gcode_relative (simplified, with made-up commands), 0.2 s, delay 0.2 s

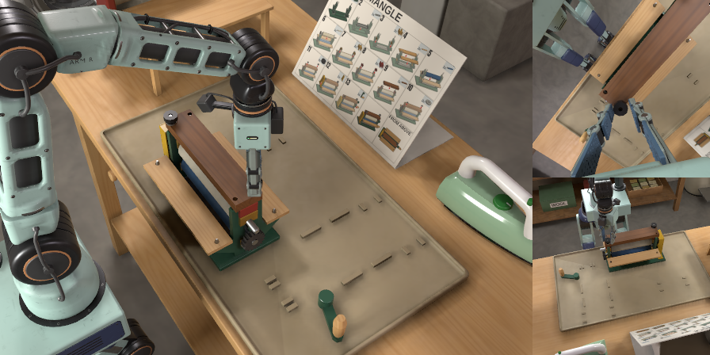R 413 -38 227, 1 0 -100, 57 82 0, 35. Base. Camera -9 -695 1112, 37 55 -75, 83 -56 0

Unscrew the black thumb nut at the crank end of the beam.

G91 G1 X-0.2 Y0.1 Z0.3 A0.0 B0.5 C-22.7 S35.1
